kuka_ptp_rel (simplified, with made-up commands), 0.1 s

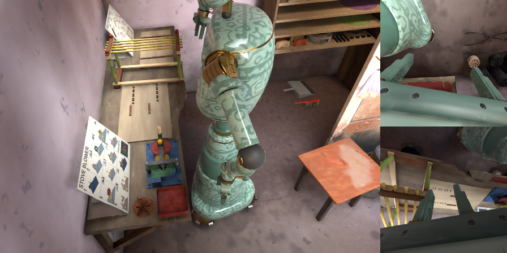R joints -50 44 64 132 124 -122 2, 188 -476 1164, 20 18 -96, -66 75 0, 38. L joints -44 54 -38 99 6 -34 70, -22 360 797, 6 -4 -100, 8 100 -4, 110. Torso joints 535. Base. Camera 4 1063 2020, 12 -67 -73, -99 -13 -4

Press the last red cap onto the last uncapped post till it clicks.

END
